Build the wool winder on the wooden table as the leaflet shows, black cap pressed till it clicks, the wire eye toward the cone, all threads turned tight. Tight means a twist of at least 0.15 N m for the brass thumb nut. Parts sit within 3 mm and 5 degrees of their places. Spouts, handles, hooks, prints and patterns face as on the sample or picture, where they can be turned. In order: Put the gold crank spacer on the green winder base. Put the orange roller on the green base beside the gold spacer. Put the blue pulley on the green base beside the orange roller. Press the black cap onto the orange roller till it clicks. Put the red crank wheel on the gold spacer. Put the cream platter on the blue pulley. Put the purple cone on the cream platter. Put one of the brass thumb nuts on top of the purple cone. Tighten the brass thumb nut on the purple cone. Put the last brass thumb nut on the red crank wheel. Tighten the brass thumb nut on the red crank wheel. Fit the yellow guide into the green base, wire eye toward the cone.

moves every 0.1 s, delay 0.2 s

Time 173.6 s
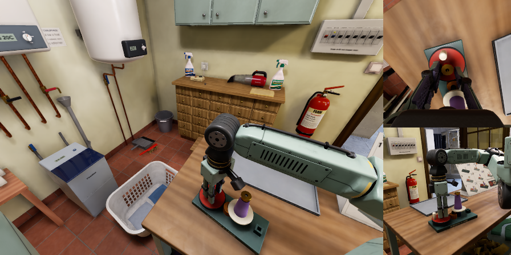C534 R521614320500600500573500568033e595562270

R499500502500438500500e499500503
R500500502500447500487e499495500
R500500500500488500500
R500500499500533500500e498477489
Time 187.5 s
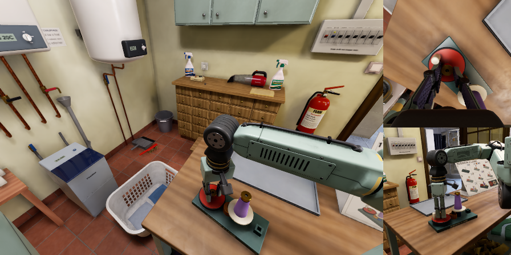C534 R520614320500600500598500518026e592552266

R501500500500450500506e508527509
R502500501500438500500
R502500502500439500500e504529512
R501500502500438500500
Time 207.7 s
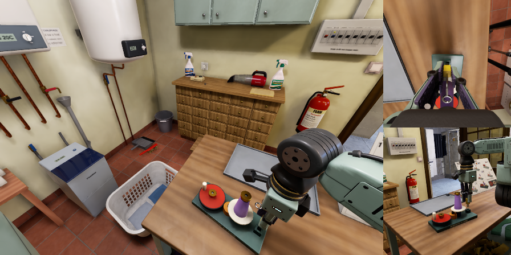C534 R551608297500600500438500422016e588549214

hold
hold
hold
R500501500
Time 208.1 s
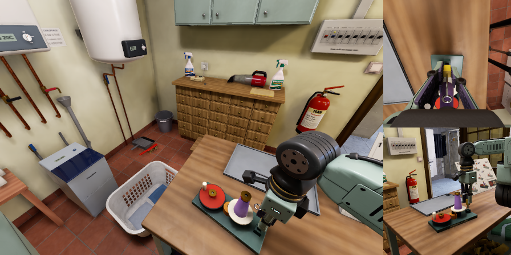C534 R551608296500600500438500421016e588550214

R500503501
R500504501
R500504500
R500504500
R500504500
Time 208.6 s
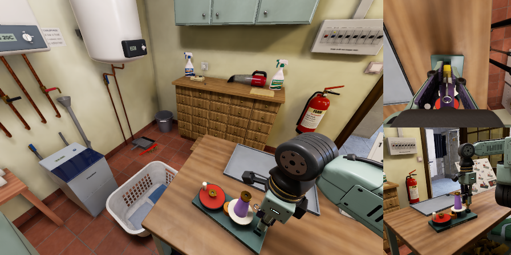C534 R551609297500600500438500421016e589550214

R500505500
R500504500
R500503500
hold
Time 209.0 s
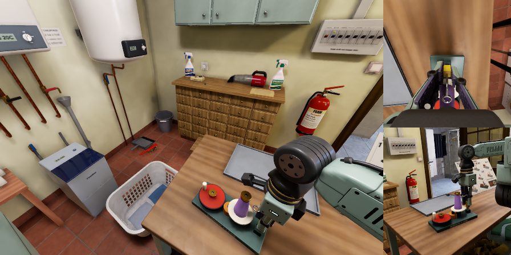C534 R551611297500600500438500421016e589550215

hold
hold
R500504500
R500507500
R500508499
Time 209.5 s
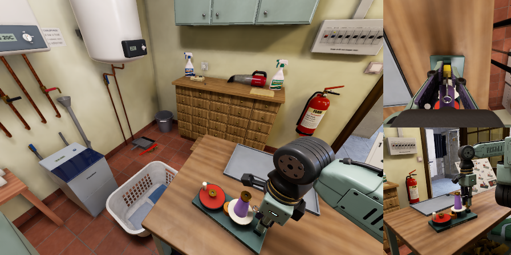C534 R551612297500600500438500421016e589551215

R500509499
R500509500
R500509500
hold
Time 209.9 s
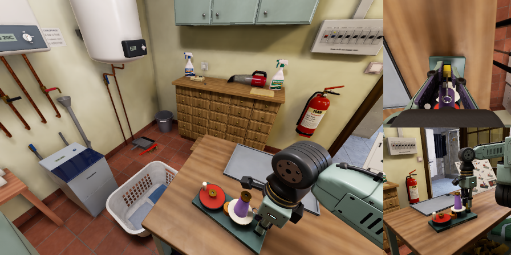C534 R551614297500600500438500421016e589552215

hold
R500503499
R500501499
hold
hold
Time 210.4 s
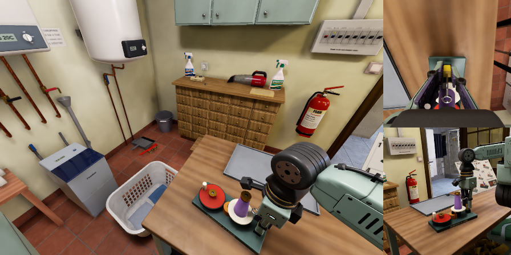C534 R551615297500600500438500421016e590552215

R500501500500500500517
hold
hold
hold
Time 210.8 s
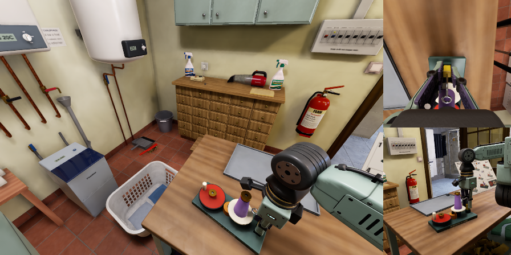C534 R551615297500600500438500421020e590552215

hold
hold
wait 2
R500491500
R500481500
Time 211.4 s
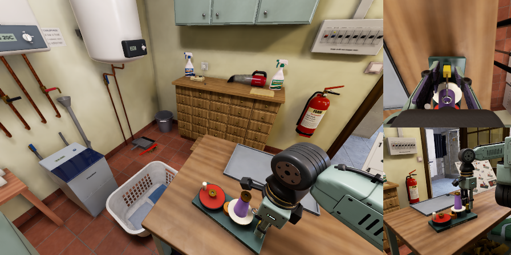C534 R551615297500600500438500421033e590552215

R500468500
R500460500500500500537
R497455504e499491510
R493454510e504492521
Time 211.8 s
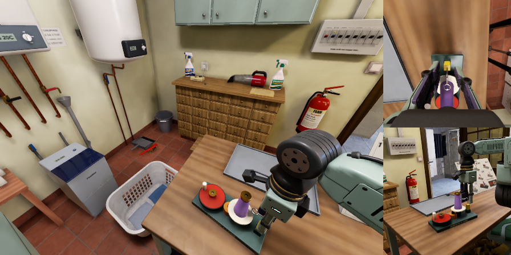C534 R551605297500600501438501421033e588550214

R485460519e506488535
R478467527e506486547
R473474533e501481552
R472480535
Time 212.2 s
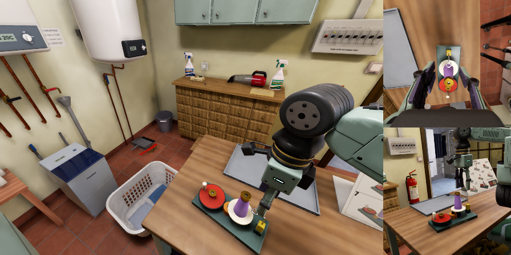C534 R547587302500600501438501421059e589546222

R472484535
R474488532e492485543
R482498523e498498535
R490507513e504507522
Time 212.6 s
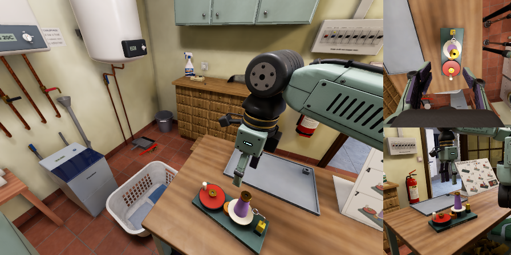C534 R535579316501600500438500421070e587536242

R496507505e504507510
hold
hold
hold
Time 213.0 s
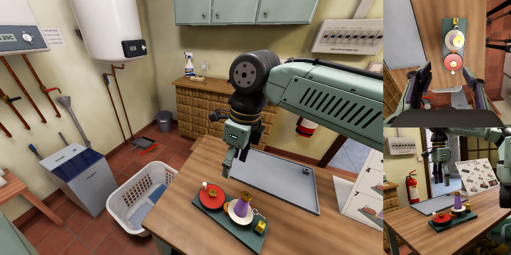C534 R531580321500600500438500421070e587537252

hold
hold
hold
hold
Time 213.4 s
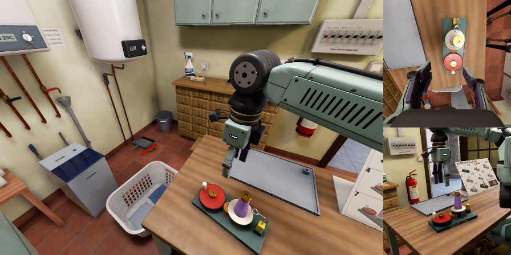C534 R531580321500600500438501421070e587537252

hold
hold
hold
hold
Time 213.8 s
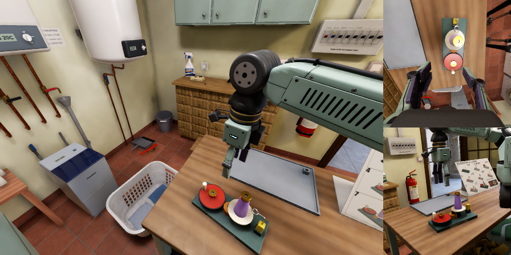C534 R531580321500600500438501421070e587537252

done
